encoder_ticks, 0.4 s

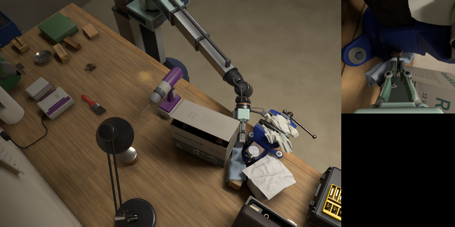R joints 16 87 213 213 -58 -41 -22, 1027 -410 54, 56 -73 -39, 21 -33 92, 7. Torso joints 650. Camera 1264 -961 1225, -42 32 -85, 72 69 -9
2230,3037,213,213,1393,1587,1798,7,650

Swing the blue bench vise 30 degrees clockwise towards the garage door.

2256,3036,206,206,1502,1698,1645,0,650
